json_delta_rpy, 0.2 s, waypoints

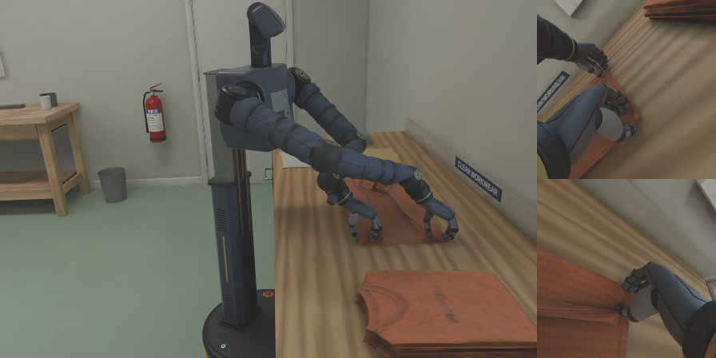R 663 3 818, -2 0 -100, 97 26 -2, 30, tips 15 25 124, 21 69 125, 4 69 125, -12 70 122, -28 72 109. L 456 -109 818, 7 2 -100, -97 -25 -7, 30, tips 15 -24 124, 21 -69 125, 4 -69 125, -13 -69 122, -27 -72 109. Base. Camera 789 -1356 1490, -45 83 -34, 89 46 -4

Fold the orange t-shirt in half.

{"right": {"position": {"x": -0.9, "y": -0.2, "z": -2.2}, "grip": 0.24, "thumb": {"thumb_x": 1.0, "thumb_y": 7.0, "thumb_z": -1.0}, "index": {"index_x": 0.0, "index_y": -3.0, "index_z": 0.0}, "middle": {"middle_x": 0.0, "middle_y": -2.0, "middle_z": 0.0}, "ring": {"ring_x": 0.0, "ring_y": -5.0, "ring_z": 0.0}, "little": {"little_x": 0.0, "little_y": -5.0, "little_z": 0.0}}, "left": {"position": {"x": 1.1, "y": 0.2, "z": -3.1}, "rotation": {"roll": 0.0, "pitch": 0.1, "yaw": 0.0}, "grip": 0.25, "thumb": {"thumb_x": 1.0, "thumb_y": -8.0, "thumb_z": -1.0}, "index": {"index_x": 0.0, "index_y": 4.0, "index_z": -1.0}, "middle": {"middle_x": 0.0, "middle_y": 1.0, "middle_z": 0.0}, "ring": {"ring_x": 0.0, "ring_y": 6.0, "ring_z": 0.0}, "little": {"little_x": 0.0, "little_y": 6.0, "little_z": 0.0}}}
